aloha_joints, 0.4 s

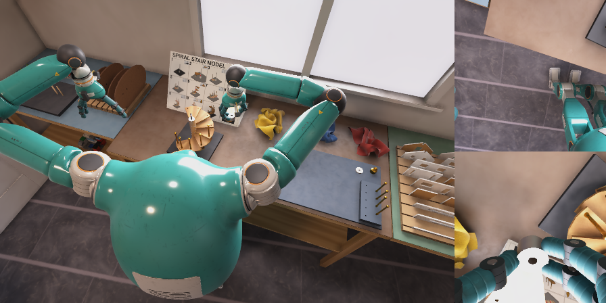R joints 101 67 -70 122 95 -85 -28, 415 -142 251, 20 5 -98, -27 96 0, 18, tips 0 -18 145, 12 18 146, -12 17 147. L joints 90 100 -51 123 -63 102 -40, 322 331 326, 0 1 -100, 0 -100 -1, 126, tips 0 75 145, 12 -74 147, -12 -74 147. Torso joints 476. Base. Camera -289 -164 992, 57 3 -82, 6 -100 0
[1.563, 1.745, -0.893, 2.152, -1.092, 1.783, -0.696, 1.00, 0.000, 0.075, 0.145, 0.012, -0.074, 0.147, -0.012, -0.074, 0.147, 1.761, 1.170, -1.227, 2.121, 1.666, -1.485, -0.493, 0.14, 0.000, -0.018, 0.145, 0.012, 0.018, 0.146, -0.012, 0.017, 0.147, 0.476, 0.000, 0.000, 0.000]

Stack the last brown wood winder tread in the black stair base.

[1.562, 1.744, -0.894, 2.150, -1.093, 1.782, -0.697, 1.00, 0.000, 0.075, 0.145, 0.012, -0.074, 0.147, -0.012, -0.074, 0.147, 1.863, 0.863, -1.204, 1.870, 1.725, -1.498, -0.856, 0.03, 0.000, -0.003, 0.139, 0.012, 0.006, 0.142, -0.012, 0.004, 0.142, 0.476, 0.000, 0.000, 0.000]
